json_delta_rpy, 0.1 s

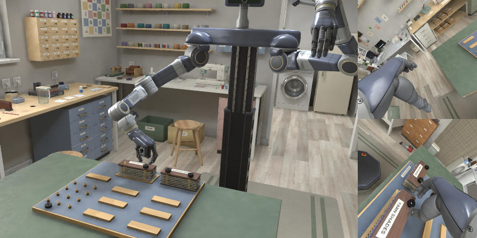R 521 -275 935, 0 0 -100, -6 100 0, 31, tips 15 24 124, 23 70 125, 6 70 125, -10 40 66, -22 39 59. L 443 323 1412, 0 0 -100, -100 0 0, 96, tips 15 12 123, 21 -106 124, 4 -106 125, -13 -107 122, -28 -104 102. Base. Camera 1597 274 1482, -90 -34 -29, -36 93 3

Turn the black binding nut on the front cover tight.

{"right": {"position": {"x": -0.9, "y": 0.2, "z": -5.9}, "grip": 0.33}}
